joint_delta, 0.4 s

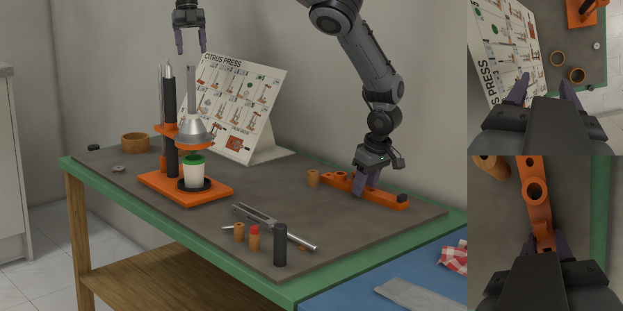R joints 52 28 -108 40 -37 18 17, 480 -310 799, -1 26 -97, 100 4 0, 38. L joints 86 70 -109 109 -63 10 18, 378 326 1087, -11 -32 -94, -94 34 0, 63. Torso joints 643. Base. Camera -770 -1412 1467, 57 75 -33, 80 -60 -1

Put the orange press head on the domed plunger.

R512524508543490480504462 L500499500499500500500500 B500500500
